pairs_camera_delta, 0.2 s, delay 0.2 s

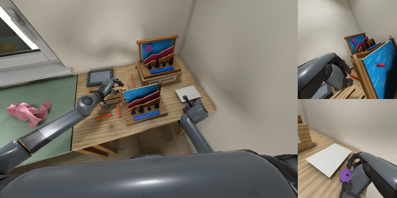R 265 48 715, -23 19 95, 88 -38 29, 29, tips 17 15 108, 27 77 109, 6 44 75, -13 41 66. L -176 -69 666, 42 4 91, -14 99 2, 13, tips 17 -32 124, 25 -61 125, 6 -61 125, -13 -41 67. Base. Head -4 57. Camera 638, 0 -54 -84

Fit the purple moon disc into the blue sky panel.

R: position x=+0 y=+5 z=+7 grip=+1 thumb thumb_x=+0 thumb_y=+0 thumb_z=+0 index index_x=+0 index_y=+0 index_z=+0 middle middle_x=+0 middle_y=+0 middle_z=+0 ring ring_x=+0 ring_y=+0 ring_z=+0 | L: position x=+0 y=+0 z=+0 grip=-1 thumb thumb_x=+0 thumb_y=+0 thumb_z=+0 index index_x=+0 index_y=+1 index_z=+0 middle middle_x=+0 middle_y=+0 middle_z=+0 ring ring_x=+0 ring_y=+0 ring_z=-1
